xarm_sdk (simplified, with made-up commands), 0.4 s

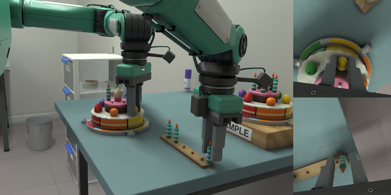R 548 -418 32, 0 0 -100, -8 -100 0, 27. L 462 -172 58, 0 0 -100, -71 -70 0, 20. Camera 248 -854 260, 33 91 -23, 94 -34 3
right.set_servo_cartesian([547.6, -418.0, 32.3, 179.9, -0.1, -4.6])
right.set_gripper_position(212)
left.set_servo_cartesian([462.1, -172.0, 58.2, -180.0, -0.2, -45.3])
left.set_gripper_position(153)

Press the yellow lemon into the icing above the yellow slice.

right.set_servo_cartesian([548.6, -418.1, 31.4, 179.9, -0.2, -4.6])
left.set_servo_cartesian([461.8, -172.1, 50.2, -180.0, -0.2, -45.3])
left.set_gripper_position(0)
